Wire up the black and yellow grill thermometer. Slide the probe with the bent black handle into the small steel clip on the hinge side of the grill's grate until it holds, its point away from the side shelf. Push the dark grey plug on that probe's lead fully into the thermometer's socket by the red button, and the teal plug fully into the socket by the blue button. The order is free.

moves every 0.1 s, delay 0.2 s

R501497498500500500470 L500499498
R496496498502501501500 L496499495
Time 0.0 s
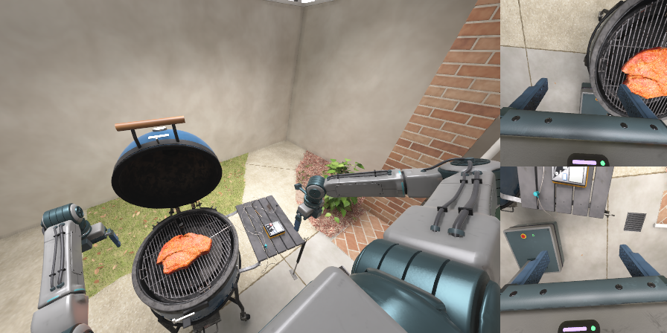C536 R558662368500600500582500557110e626564325 L350662333500600500582500557110e401627260

R488493497504503502500 L489499490
R476490495508506503500 L480499482
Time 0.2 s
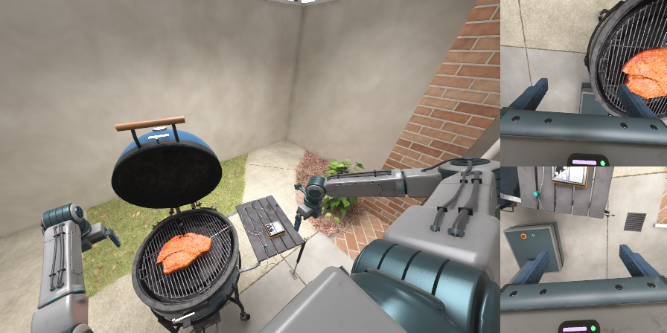C536 R558662368500600500582500557109e626564325 L350662333500600500582500557110e401627260

R464486494511509505500 L471499474
R455483494514511506500 L465499468
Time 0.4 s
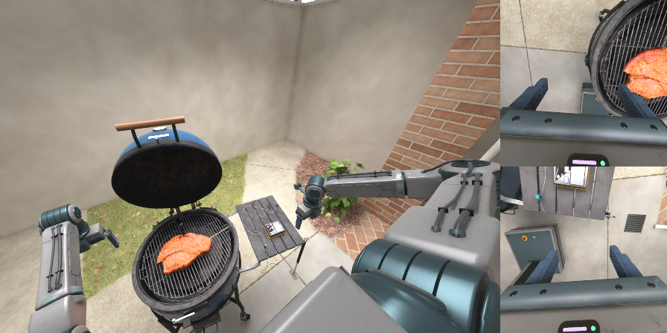C536 R554661367499600503584500555080e626568323 L348662331500600500582500557110e399627258

R449480494516512507500 L463499466
R446479495517513508500 L466499470
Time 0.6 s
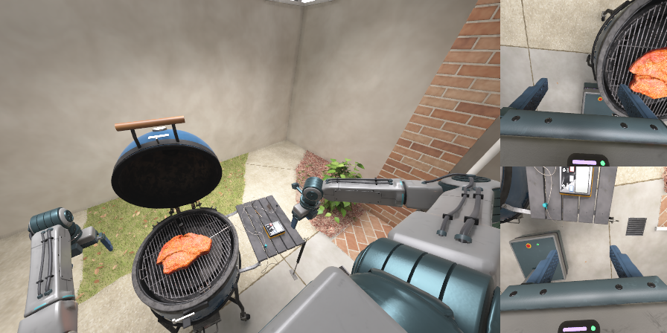C536 R550660367497600508586499551080e627574321 L344662328500600500582500557110e397627257

R445479495518513508500 L473499476
R447479496517513508500 L482499484
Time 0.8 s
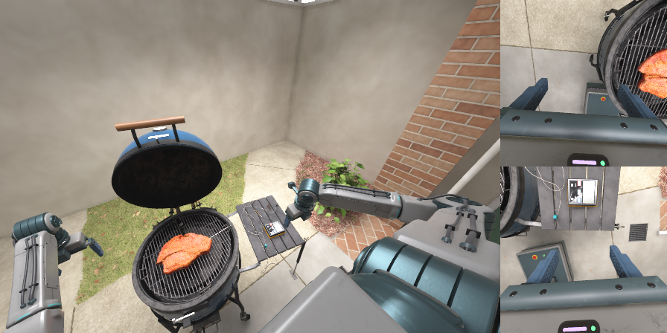C536 R542657366494598517589498545080e626588317 L338662323500600500582500557110e393627254

R450480496516513507500
R457483496514511506500
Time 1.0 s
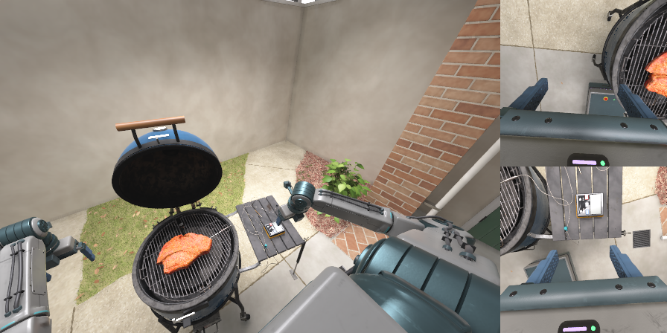C536 R533653366491596527592498538080e621604312 L334662319500600500582500557110e390627251

R466486496511509505500
R478490497507506503500
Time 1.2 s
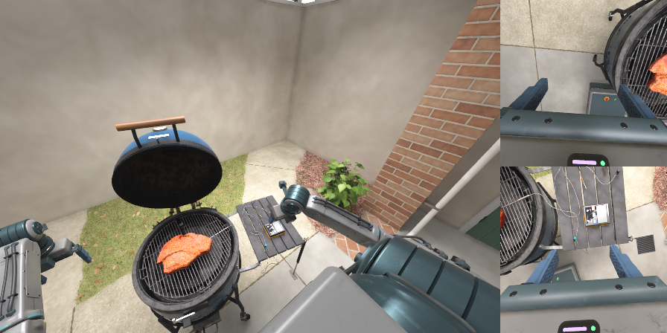C536 R523650365489592538595499530080e605628305 L333662318500600500582500557110e389627249

R489494497
R496497498
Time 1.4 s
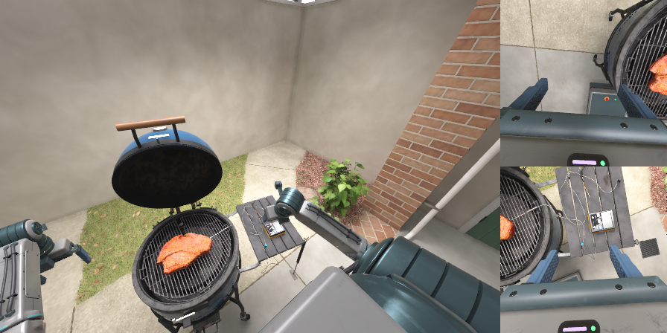C536 R520648365489590542596500527080e601633303 L333662318500600500582500557110e389627249

L501498499
hold
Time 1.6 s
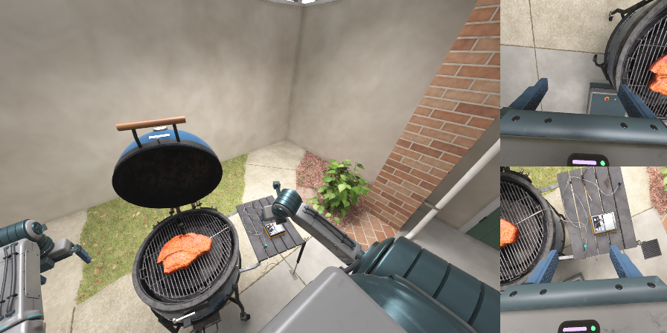C536 R518648365489589544597500525080e595638301 L333663318500600500582500557110e389627249

hold
hold
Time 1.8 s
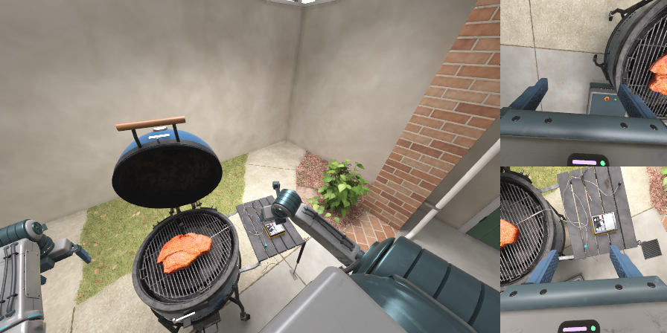C536 R518648365489589544597500525080e594639300 L333662318500600500582500557110e389627249

hold
R500498498 L500498498
R501498498
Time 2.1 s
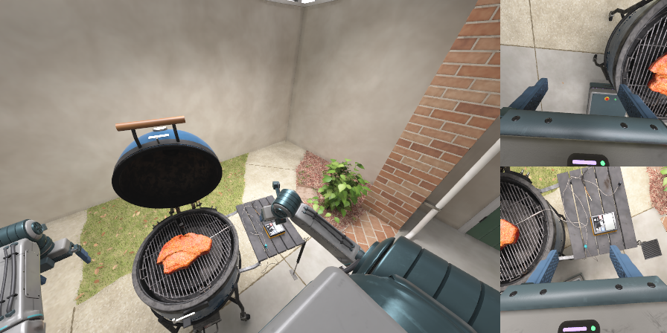C536 R518648365489589544597500525080e594639300 L333662318500600500582500557110e389627249

L500498498
L500498498
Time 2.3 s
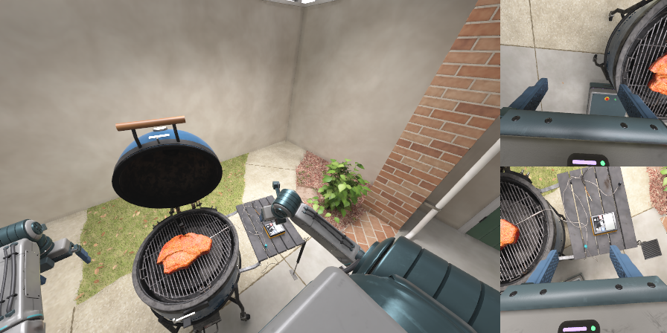C536 R518648365489589544597500525080e594639300 L333662318500600500582500557110e389627249

hold
hold
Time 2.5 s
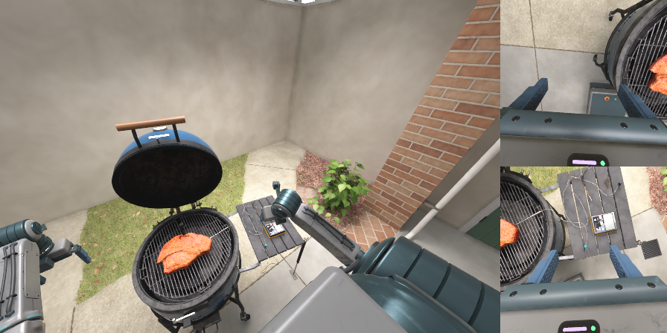C536 R518647365489589544597500525080e594639300 L333662317500600500582500557110e389627249

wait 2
R500501499e498505499 L500502499e500502501
R500506499e498510499 L500507499e500507501
R500513498e498516499 L500513499e500513501
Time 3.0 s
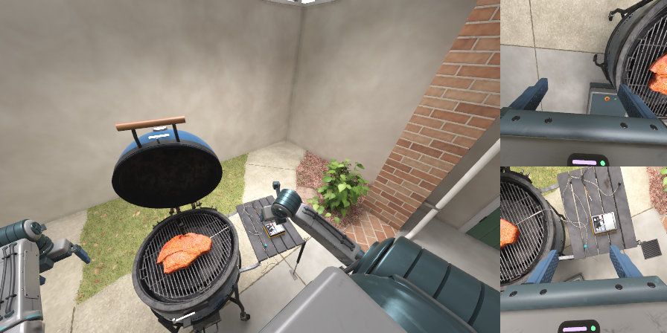C536 R518647365489589544597500525080e594639300 L333662317500600500582500557110e389627249

R500520499e498522499 L500520499e500520501
R500526499e498527498 L500526499e500524501
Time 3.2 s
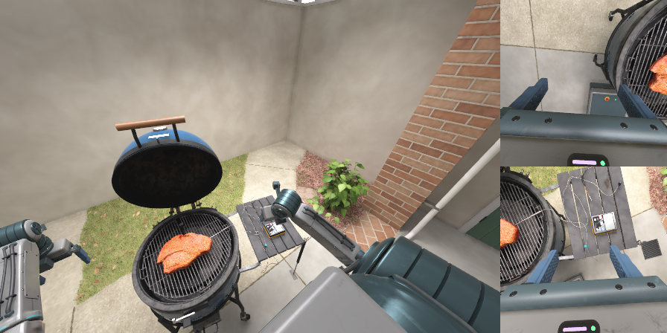C536 R518648365489589544597500525080e594639300 L332662317500600500582500557110e388628249

R500531499e498531495 L501531499e500527501
R501530499e498531496 L501530499e500528501
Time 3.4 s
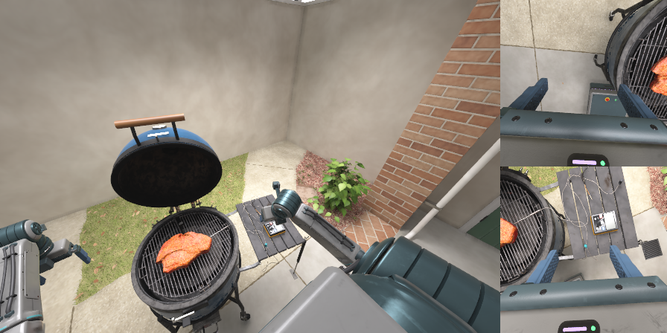C536 R518648365489589544597500525080e594639300 L332662317500600500582500557110e388627249

R501530499e498530497 L501530499e500528501
R501528499e498530499 L500527499e500527501
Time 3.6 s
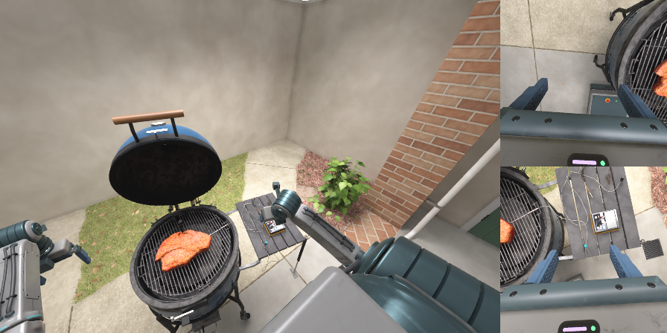C536 R518649364489589544597500525080e594640299 L332663317500600500582500557110e389629249

R500528499e498530499 L500528499e500527501
R500526499e498529500 L500526499e499527501
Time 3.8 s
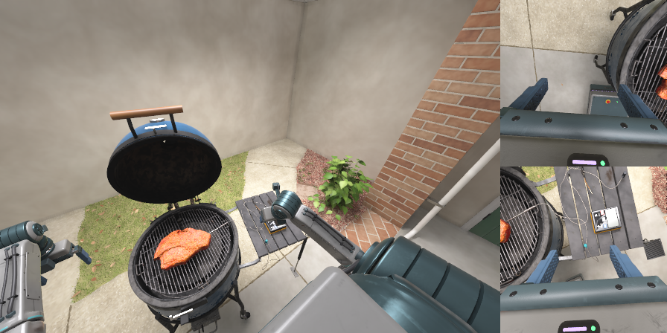C536 R518649365489589544597500525080e594640299 L333664317500600500582500557110e389629249

R500526499e498529500 L500526499e499527501
R500525499e498529501 L500525499e499527501
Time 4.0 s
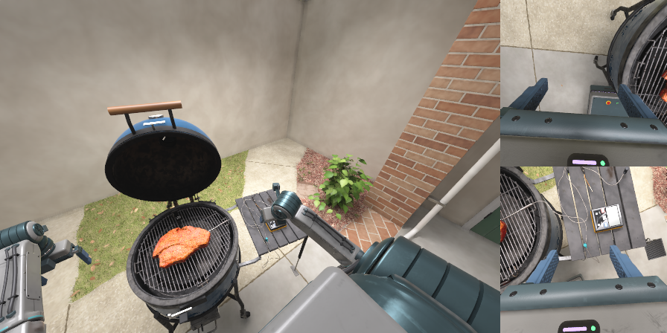C536 R518649365489589544597500525080e594639299 L333664318500600500582500557110e389627249

R501526499e498529500 L500526498e499527501
R501525499e498529500 L500526498e499527501
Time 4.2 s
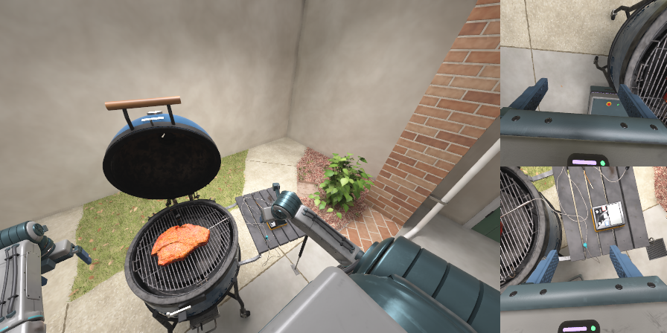C536 R518649365489589544597500525080e594640299 L333664318500600500582500557110e389629249

R501526499e498529499 L500527499e500527501
R500525499e498529500 L501526499e500526501
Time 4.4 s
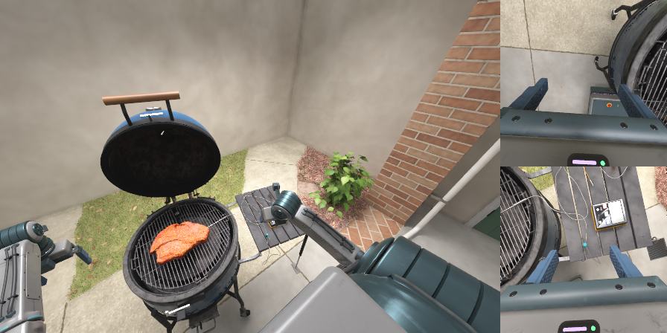C536 R518649365489589544597500525080e594640299 L332664317500600500582500557110e389629249

R500526499e498529499 L501526499e500526501
R500524499e498528500 L501524499e500526501
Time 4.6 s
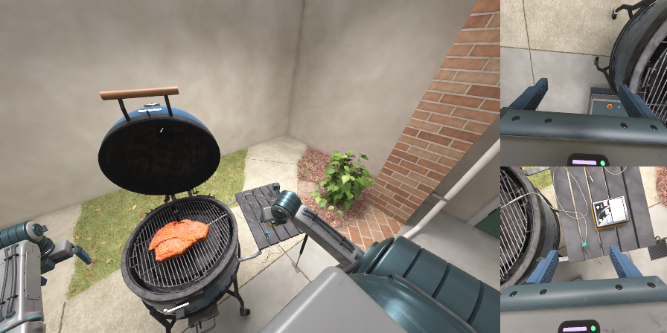C536 R518649365489589544597500525080e594640299 L332664317500600500582500557110e389629249

R500525499e499528500 L500524499e499526501
R500525499e499528500 L500525499e499526501
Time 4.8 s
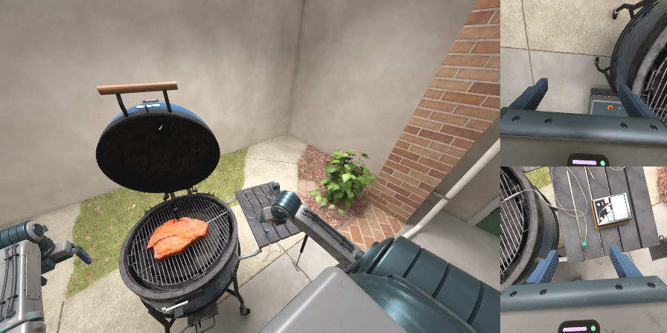C536 R518649365489589544597500525080e594639299 L333664317500600500582500557110e389628249

R500526499e498529499 L500526499e499526501
R500525499e498528500 L500526499e499526501
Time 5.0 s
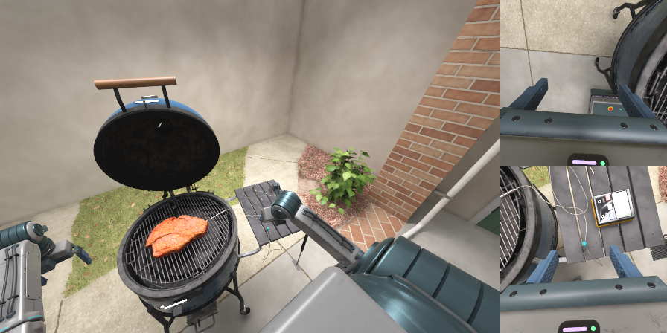C536 R518649365489589544597500525080e594640299 L333664317500600500582500557110e389629249

R501525499e499528500 L500526499e500526501
R501525499e499528500 L500525499e499526501
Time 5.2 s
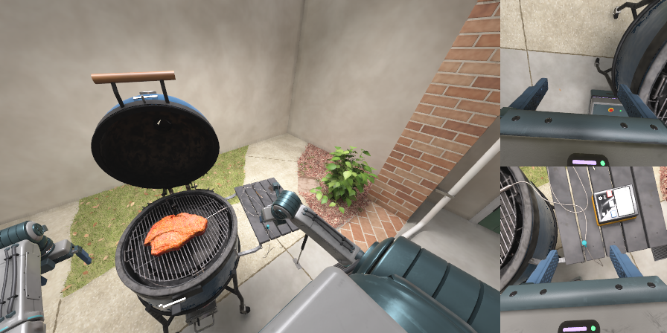C536 R518649365489589544597500525080e594639299 L332664317500600500582500557110e389627249

R501522499e499527502 L500522499e499526501
R500518499e499525504 L500517499e499523502
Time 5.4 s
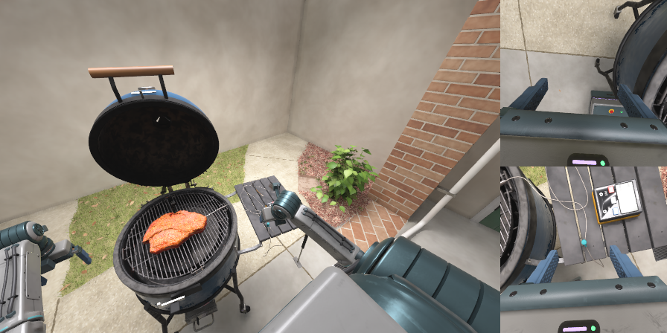C536 R518649365489589544597500525080e594639299 L332664317500600500582500557110e389627249

R500511499e499517504 L500510499e499516502
hold
